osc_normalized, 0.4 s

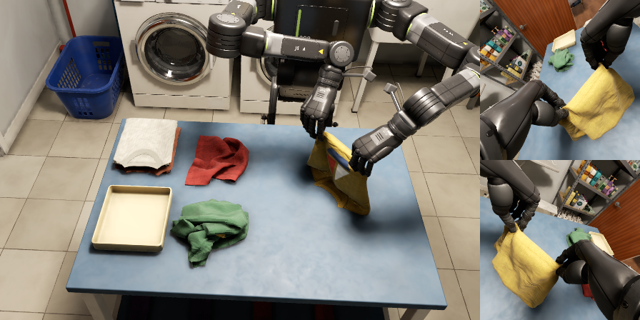R 428 25 176, 5 9 -99, 89 -46 0, 0, tips 12 48 123, 23 58 127, 2 53 128, -12 47 122, -27 49 109. L 530 126 177, -9 -5 -99, -47 88 0, 0, tips 20 -39 125, 22 -55 127, 5 -52 124, -13 -47 121, -28 -49 109. Base. Camera 1363 -101 1034, -68 -7 -73, -12 99 2

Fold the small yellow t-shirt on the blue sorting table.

[0.058, -0.082, 0.271, -0.003, 0.002, 0.185, 1.00, 0.000, 0.000, 0.000, 0.000, 0.000, 0.000, 0.000, 0.000, 0.000, 0.000, 0.000, 0.000, 0.000, 0.000, 0.000, -0.026, -0.011, 0.275, 0.002, 0.000, 0.200, 1.00, 0.000, 0.000, 0.000, 0.000, 0.000, 0.000, 0.000, 0.000, 0.000, 0.000, 0.000, 0.000, 0.000, 0.000, 0.000, 0.000, 0.000, 0.000]
